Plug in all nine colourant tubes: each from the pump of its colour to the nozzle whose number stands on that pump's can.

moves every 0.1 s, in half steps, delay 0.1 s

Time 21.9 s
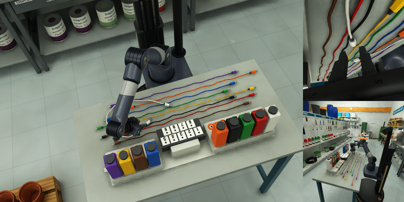C557 R451846438540576551422500562024e454768480

R525528529507508492500
R529536534507510492500
R525534529506508494500
R516530520504504497500
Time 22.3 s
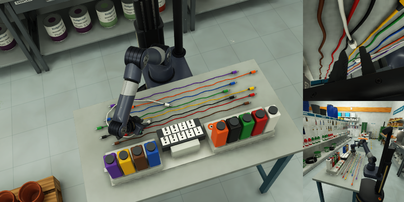C557 R456852443546572551425500567024e454768481

R509522512
R507514508
hold
hold
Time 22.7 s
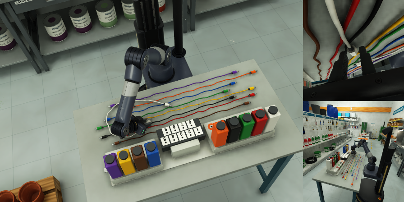C557 R459857446548571552427500568024e454768481

hold
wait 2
R502500501500500500476
hold
R499500502
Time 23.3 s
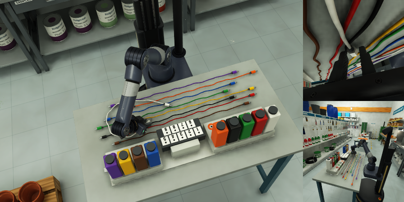C557 R459857446548571552427500568017e454768481

hold
hold
hold
R498490499
R498476499
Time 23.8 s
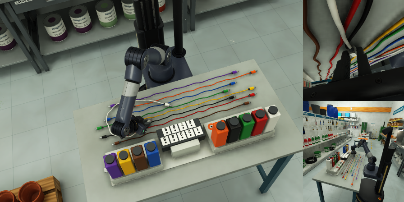C557 R459857446548571552427500568015e454768481

R505460498496500500500
R517448498492496502500
R544446503484492505500
R569450510477488506500
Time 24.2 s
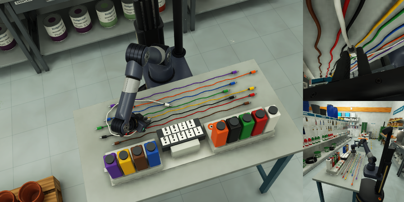C557 R461848445546574550425502566015e459762487

R592456515469484506500
R605462516466482509500
R609464518464482508500
R607464517464484508500
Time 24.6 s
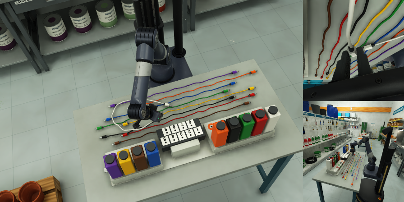C557 R479840448537585538418511557015e469752499

R607464517466484509500
R605466516467484507500
R608470515465482506500
R608474515464482508500
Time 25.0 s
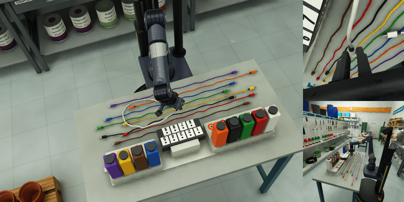C557 R505832452527595516410519540015e480744522

R611480514466484509500
R611488514467484507500
R613490513465482506500
R617490515464482508500
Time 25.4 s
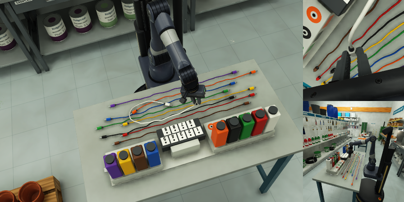C557 R526829455521598496405521525015e482742529

R617490515464482508500
R617490515464482508500
R617490515464482508500
R617490515464482508500
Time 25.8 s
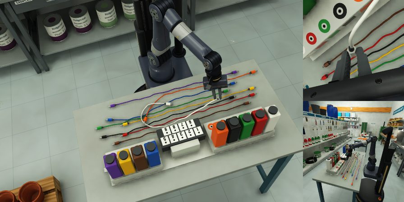C557 R555826459516594469402518504015e489743531

R617488515465480506500
R613488513467482507500
R605492507466482509500
R597500498466482509500
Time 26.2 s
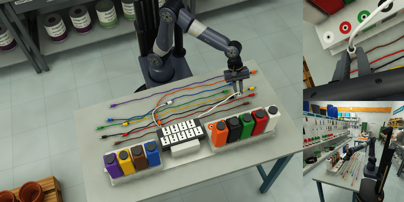C557 R581824462516584448401510487015e503746529

R579512477469484506500
R559524454475486505500
R534530441483492502500
R518532442491496500500
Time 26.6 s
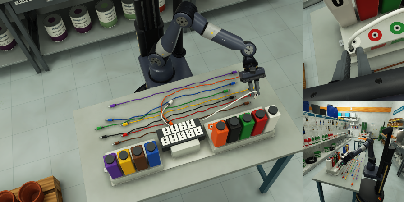C557 R597828456518572433403501474015e516752524

R508524456
R503514474
R500506487500500500500
hold
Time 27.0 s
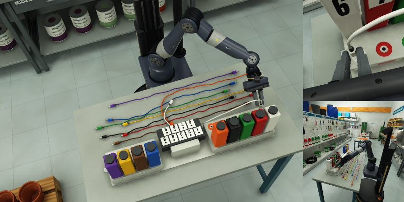C557 R600832447519571432404501473015e520755520

hold
hold
hold
hold
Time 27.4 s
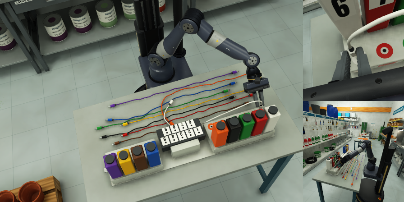C557 R600833447519571432404501473015e520755520

hold
R495498502
hold
R497498501
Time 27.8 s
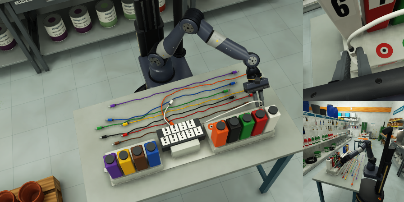C557 R599833447519571432404500473015e520755521

hold
R498500499499500502500
R498510499
R496522498498500504500
